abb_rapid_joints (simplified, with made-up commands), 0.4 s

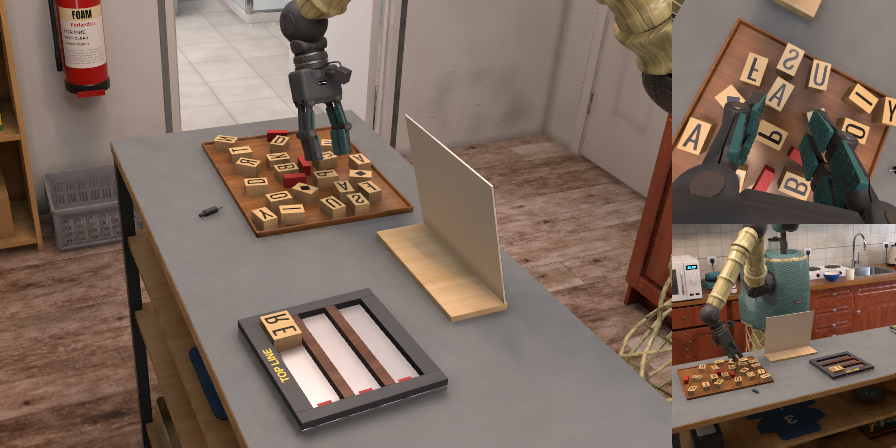R joints 139 15 -47 104 41 -65 14, 549 -599 89, 1 42 -91, 100 -1 1, 49. Torso joints 586. Base. Camera 1303 589 752, -47 -72 -51, -85 53 4
MoveAbsJ [139.2,15.4,-46.6,104.2,40.8,-64.8,14.5], v10, fine, tool0;
g_MoveTo 48.8;
Set_torso [585.9];
Set_base [0.0,0.0,0.0];

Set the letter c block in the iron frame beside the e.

MoveAbsJ [139.1,20.7,-50.7,101.9,37.7,-65.4,10.1], v200, fine, tool0;
Set_torso [584.9];
